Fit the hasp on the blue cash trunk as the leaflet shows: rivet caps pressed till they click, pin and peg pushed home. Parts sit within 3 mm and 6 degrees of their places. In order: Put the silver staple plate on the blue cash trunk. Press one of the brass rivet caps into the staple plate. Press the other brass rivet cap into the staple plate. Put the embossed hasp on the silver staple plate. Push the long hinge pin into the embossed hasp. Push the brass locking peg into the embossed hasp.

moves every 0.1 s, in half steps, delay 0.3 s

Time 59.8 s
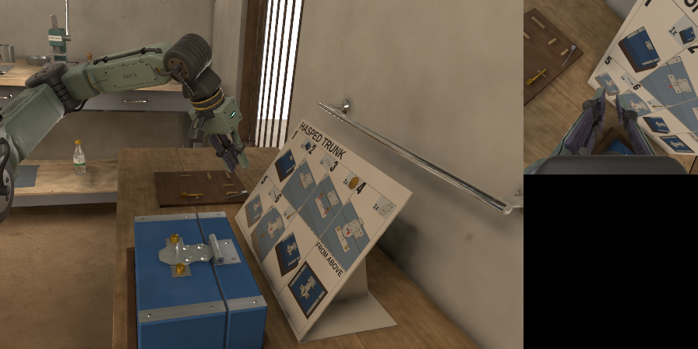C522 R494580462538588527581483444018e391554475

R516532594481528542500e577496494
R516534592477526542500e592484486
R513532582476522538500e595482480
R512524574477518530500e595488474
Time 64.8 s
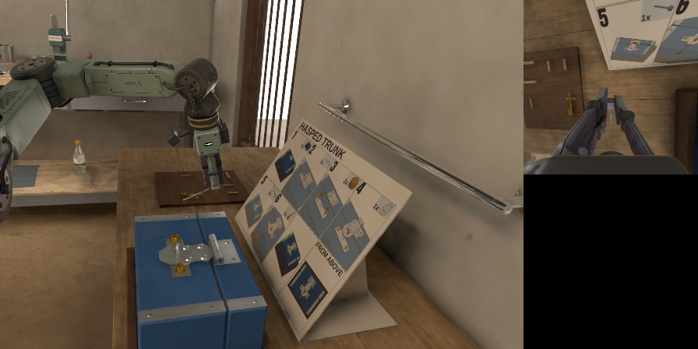C522 R481594463522595523518519403011e382551474

R553448423513540487500e543476497
R551448421511540491500e551478495
R542458412511542495500e555480494
R525474402508540503500e555480494
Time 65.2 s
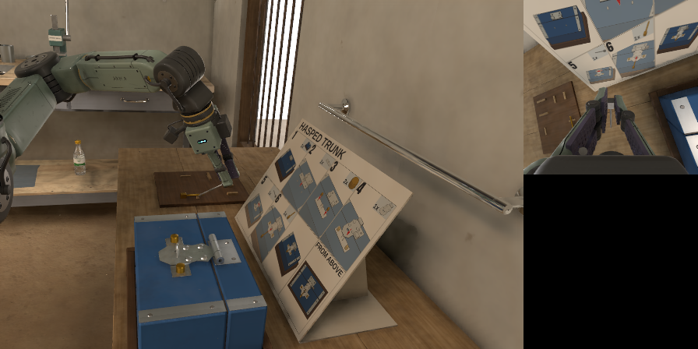C522 R491582446541587526492532405011e389546473

R511488395505540511500e562478489
R503496394502540516500e568480485
R501498394502540520500e584490483
R502498392503540525500e599488474
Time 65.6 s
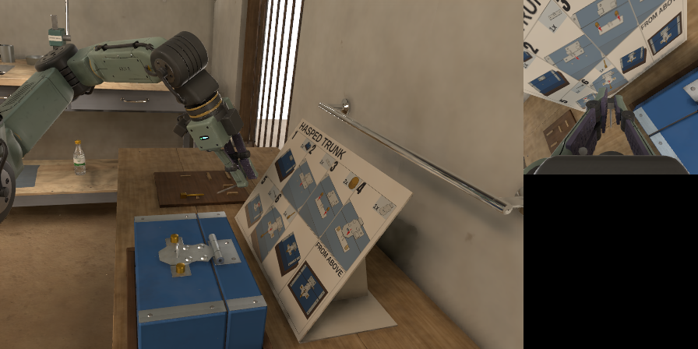C522 R497575422545588516460536416011e402541471

R503498394505536527500e601476461
R503498394507536527500e604474449
R503498396509534529500e619494440
R503498394511532531500e623496425
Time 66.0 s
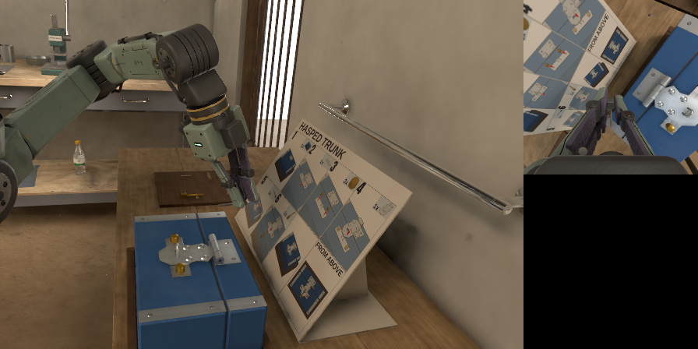C522 R498575401534594508435530430011e422537465

R505502394513530532500e610482409
R503500394515528532500e600474394
R504514406515524528500e585486399
R504538422515522526500e574504407
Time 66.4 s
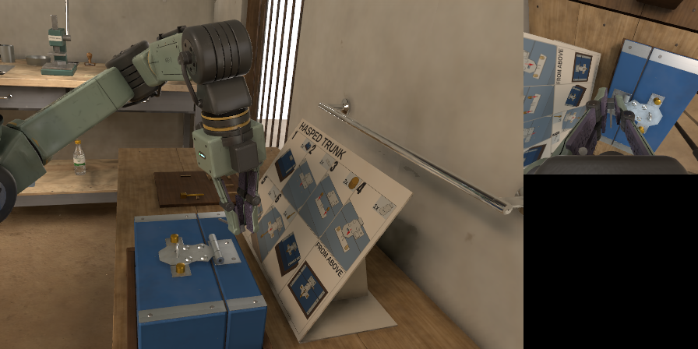C522 R499575375510599512413515454011e447534449

R502550448512518521500e555516434
R501548470508512515500
R500536486505506507500
R501524494502504502500
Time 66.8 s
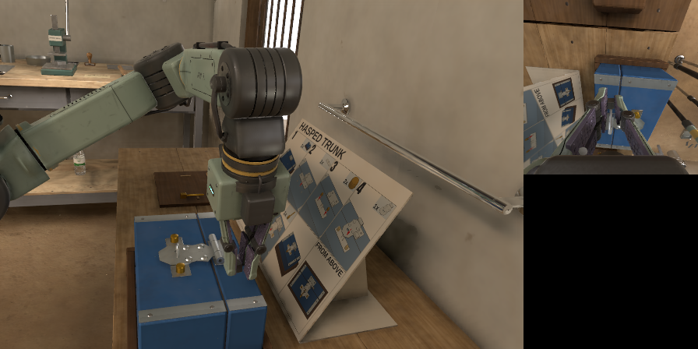C522 R499581361495598521406503467011e464534429

R500512498
hold
hold
hold
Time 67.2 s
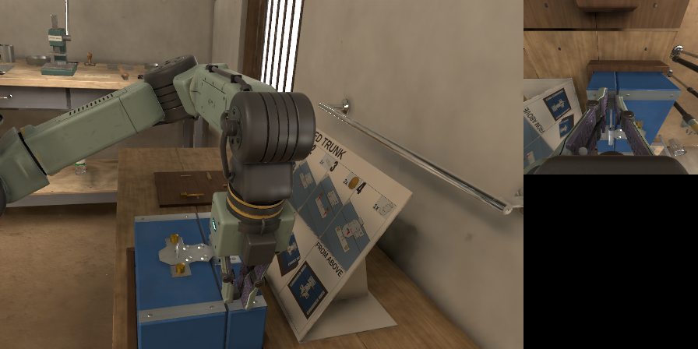C522 R499587359493597524404500471011e467537426

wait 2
R500502504
R497506506498502500500
R497506508
R499502510
R499500510
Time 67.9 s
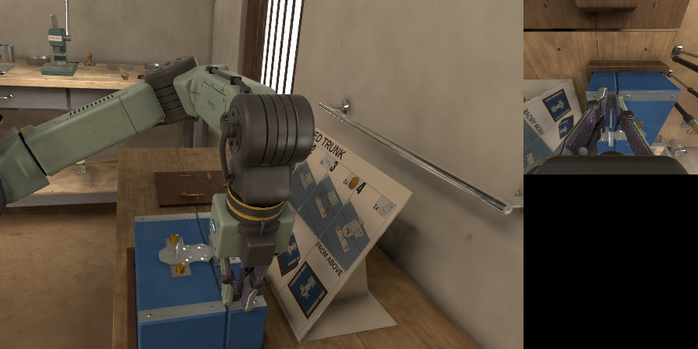C522 R499588360493597523404500471011e466537428

R497500508
R497500508
R497500510
R497500510
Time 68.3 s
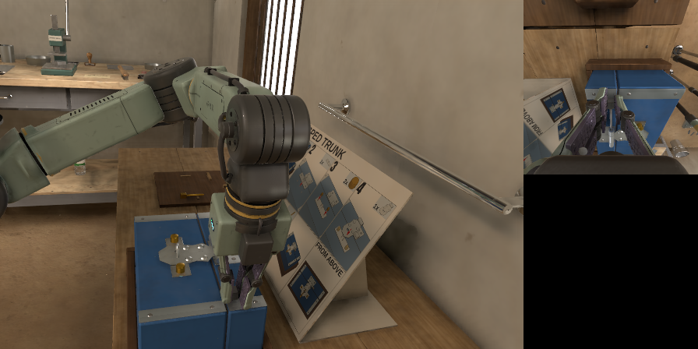C522 R499588361493597523404500471011e465538430

R497500510502500500500
R497500510
R497500512
R497500512
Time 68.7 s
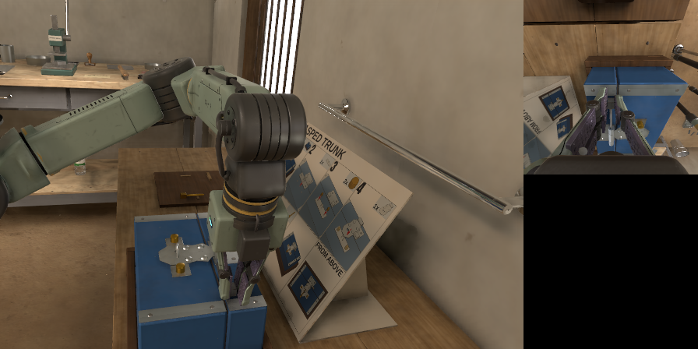C522 R498588364493597523404500472011e465538431

R497500512e491494509
R497500510502500502500
R497500510
R497500510
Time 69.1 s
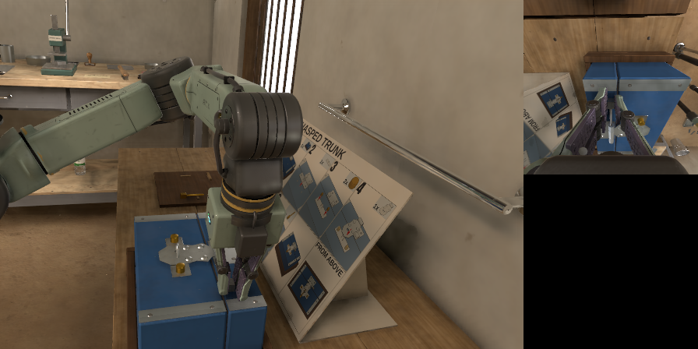C522 R497588366493597523404500472011e463537433

R495500512
R497500510
R497500510
R497500510
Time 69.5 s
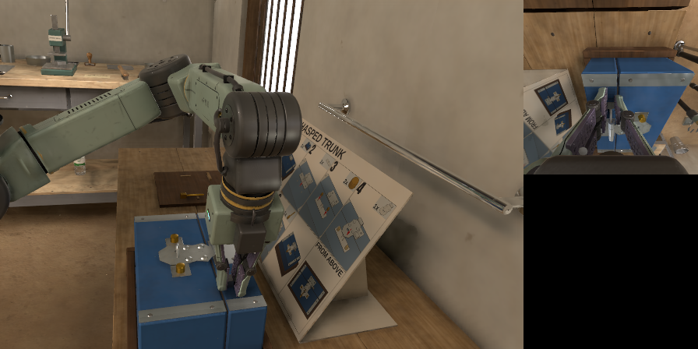C522 R497588368492597524404500472011e462537435

R497500512
R497500512
R497500510
R497498510
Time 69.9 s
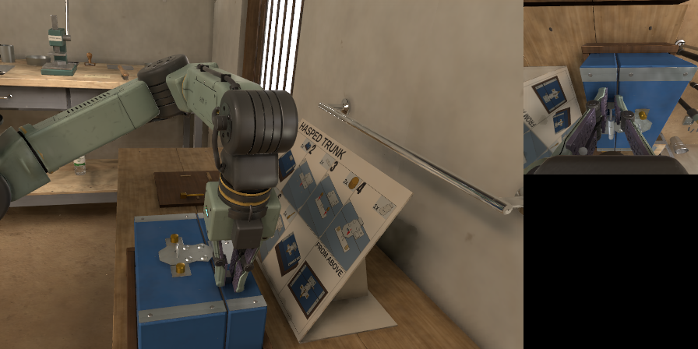C522 R496588371492597524404500472011e461538437

R497498510
R497500512
R497500512
R497500510
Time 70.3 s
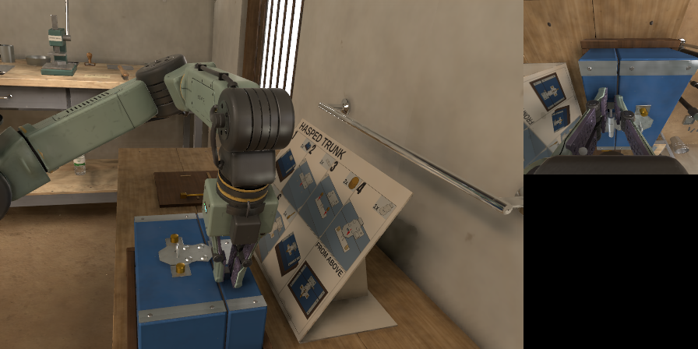C522 R495588373492597524404500472011e459538438

R497500510
R497500510
R497498510
R497498510e489494509
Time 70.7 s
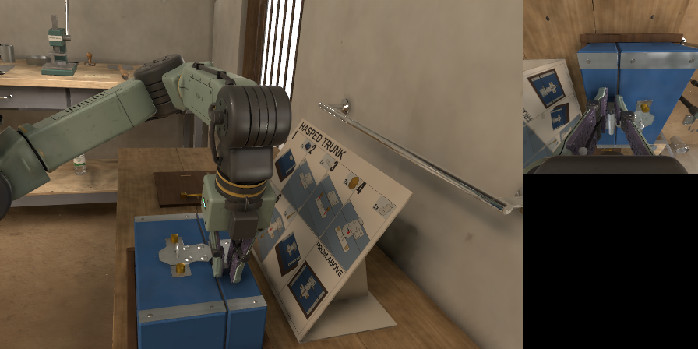C522 R494588375492597524404500472011e458538440

R497500510
R497500508
hold
hold
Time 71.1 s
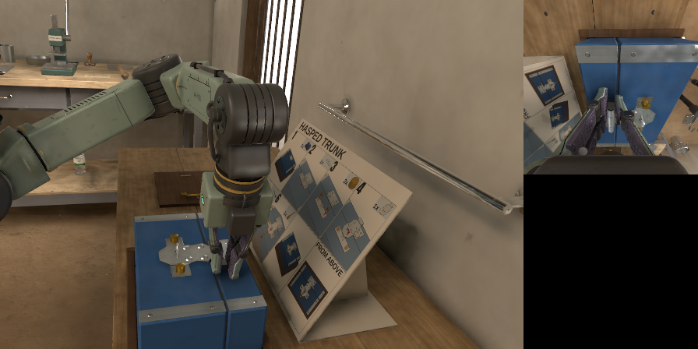C522 R494588377492597524404500471011e456538442

hold
hold
R500500502
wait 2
R500500502500500500510
R500500502500500500509
hold
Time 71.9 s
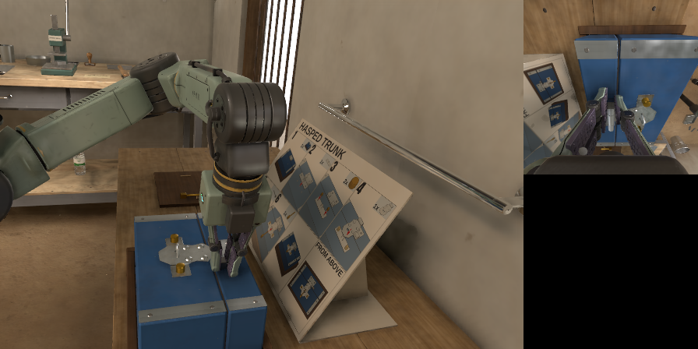C522 R494588378492597524404500472011e456538443

hold
hold
hold
R500492500
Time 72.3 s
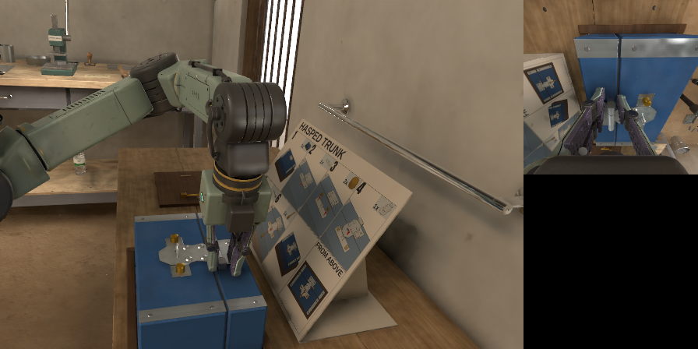C522 R493588378492597524404500472020e456538443

R500476500
R497464508498498496500
R489460531495492489500
R480466556490486481500e431494561
R473484580487480474500e402510586
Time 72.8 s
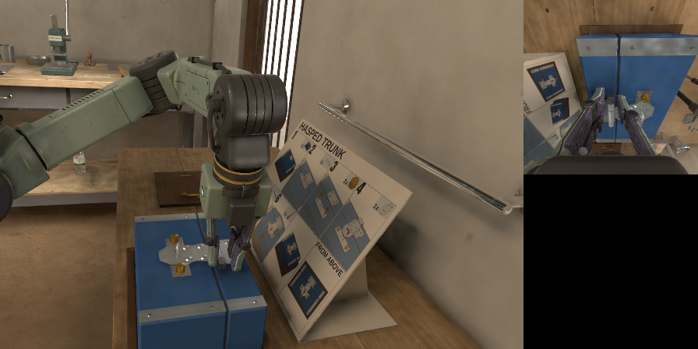C522 R493582379495597523405502470020e454536443

R468496595485474468500e379528596
R465500599487472468500e372540589
R465500599489468469500e369544572
R467502599491466469500e367546558
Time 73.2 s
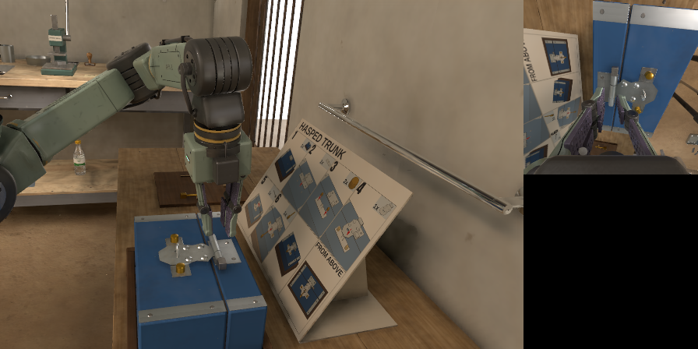C522 R488579395509598515411515457020e434538460

R467504599495464473500e357518535
R465504603497460475500e353508518
R465504603498458480500e376520509
R469512599500458486500e403534506
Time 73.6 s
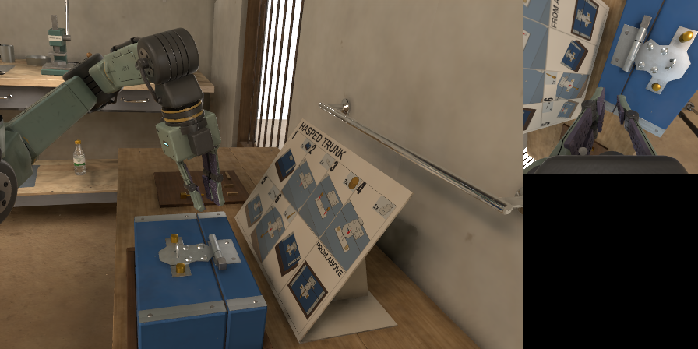C522 R480580416529595513430530435020e404547473

R471522599499456490500e418532499
R469532599498456496500e430526494
R472534596496456504500e448520496
R473536598491454511500e466512496
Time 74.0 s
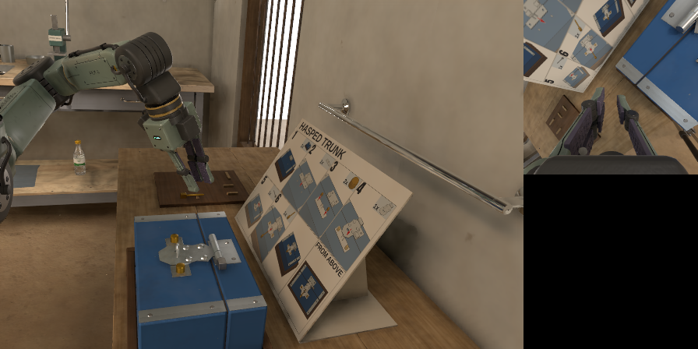C522 R473582439535591522459536416020e380553474

R475538600488456517500e482502496
R476536596483460524500e493470491
R478534594481460528500e511458493
R480532596478462534500e534472502
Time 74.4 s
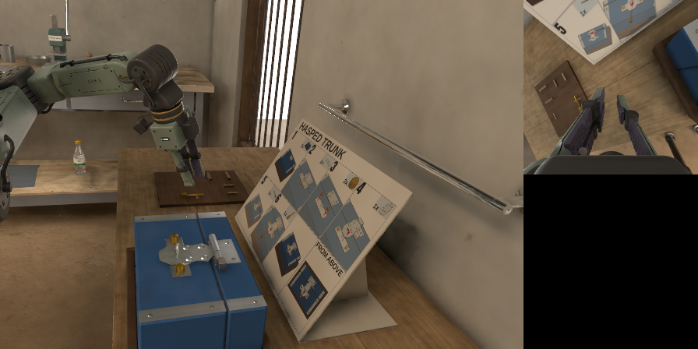C522 R467590460521594525486528405020e372556473

R480534594474464535500e550468501
R480534592474468535500e560472502
R481528582476474532500e563496509
R488522559484484522500e551504508
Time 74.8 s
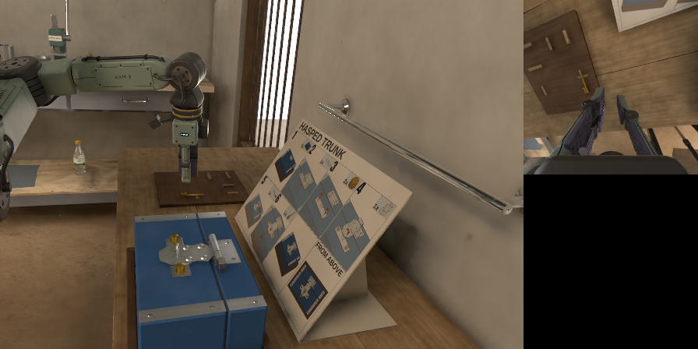C522 R462598481492599510510510401020e377549473

R492516541490490515500e536494502
R495508524e517482496
R499504512500498502500e507482495
R499502506e502494498
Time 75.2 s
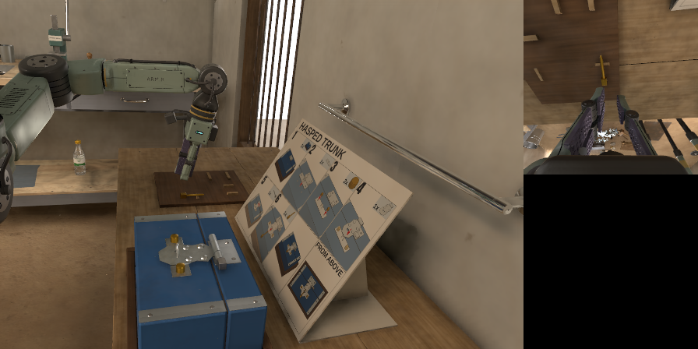C522 R459603495474596493523499403020e388548474

hold
hold
hold
hold
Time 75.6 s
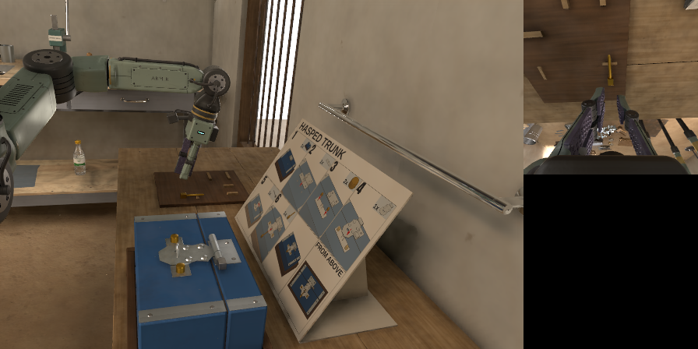C522 R458604497473596493524499403020e389546473

R500516500500496500500
R500532500500494500500
R500540500500492500500
R500536500502492500500
R498532500
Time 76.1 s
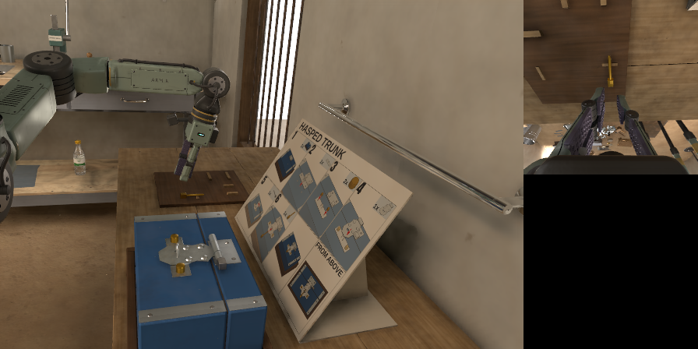C522 R458608497474596492527499404020e389548474

R500526500500498500500
R500522500e500502500
R500518500e500502500
R500510500
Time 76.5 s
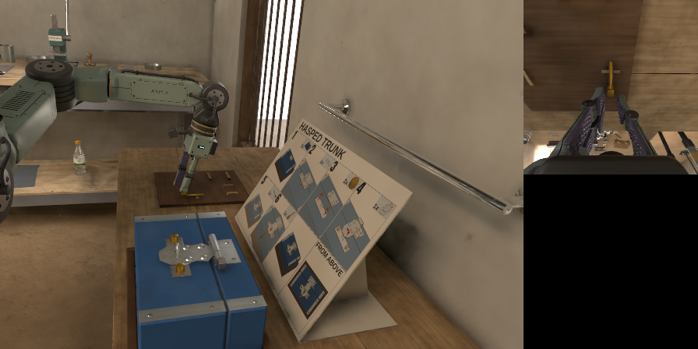C522 R458615497474596492531500405020e388552475

hold
hold
hold
R500500500500500500480
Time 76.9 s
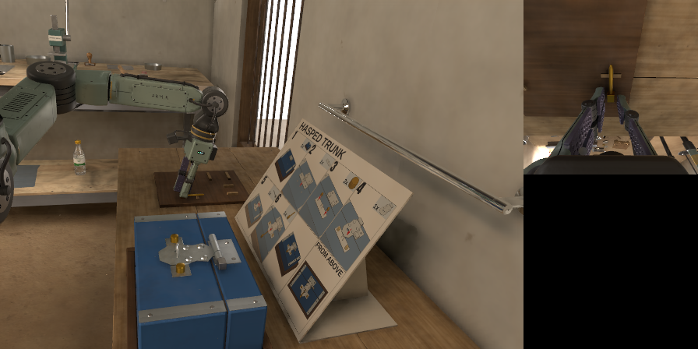C522 R458616497474596492530500405020e388552475

hold
hold
hold
hold
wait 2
